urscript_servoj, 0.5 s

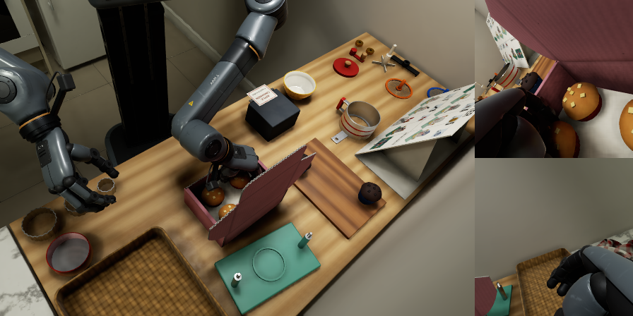R joints 48 88 -64 118 37 -27 117, 637 -225 238, 29 64 -71, 91 -41 0, 40, tips 17 19 124, 26 75 125, 6 75 125, -13 40 67. L joints 80 20 -98 67 75 -98 144, 608 89 42, -11 5 -99, -17 -98 -3, 40, tips 16 -8 123, 27 -84 125, 6 -43 74, -13 -40 66. Torso joints 727. Base. Camera 987 -207 819, -46 33 -82, 42 90 13
servoj([0.8391, 1.5333, -1.1084, 2.0652, 0.6502, -0.4725, 2.0458]) # right
rq_move(148) # right
set_thumb([0.017, 0.019, 0.124]) # right
set_index([0.026, 0.075, 0.125]) # right
set_middle([0.006, 0.075, 0.125]) # right
set_ring([-0.013, 0.040, 0.067]) # right
servoj([1.4034, 0.3459, -1.7149, 1.1716, 1.3047, -1.7140, 2.5140]) # left
rq_move(150) # left
set_thumb([0.016, -0.008, 0.123]) # left
set_index([0.027, -0.084, 0.125]) # left
set_middle([0.006, -0.043, 0.074]) # left
set_ring([-0.013, -0.040, 0.066]) # left
set_torso([0.727])
set_base([0.000, 0.000, 0.0000])

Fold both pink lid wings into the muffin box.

servoj([0.8381, 1.5322, -1.1083, 2.0642, 0.6481, -0.4722, 2.0466]) # right
rq_move(149) # right
set_middle([0.006, 0.076, 0.125]) # right
set_ring([-0.013, 0.040, 0.068]) # right
servoj([1.4924, 0.4289, -1.6793, 1.2906, 1.3652, -1.7847, 2.5232]) # left
set_index([0.026, -0.084, 0.125]) # left
set_base([0.000, 0.000, 0.0001])
